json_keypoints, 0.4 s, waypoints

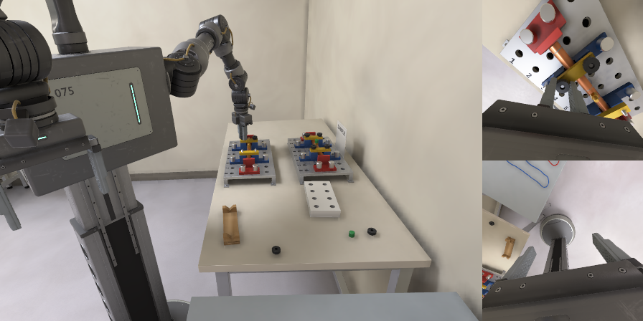R 352 -159 390, 0 0 -100, 0 -100 0, 110. L -146 701 111, 0 0 -100, 99 -17 0, 24. Camera 801 -205 611, -66 61 -43, 70 71 -6
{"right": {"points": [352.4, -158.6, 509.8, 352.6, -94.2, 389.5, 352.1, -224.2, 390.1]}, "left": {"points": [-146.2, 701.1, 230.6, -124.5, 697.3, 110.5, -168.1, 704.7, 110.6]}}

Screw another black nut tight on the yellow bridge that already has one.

{"right": {"points": [353.2, -159.3, 509.7, 353.2, -94.9, 389.4, 352.8, -224.9, 390.0]}, "left": {"points": [-146.5, 700.9, 230.6, -142.7, 691.7, 110.5, -150.7, 710.2, 110.6]}}
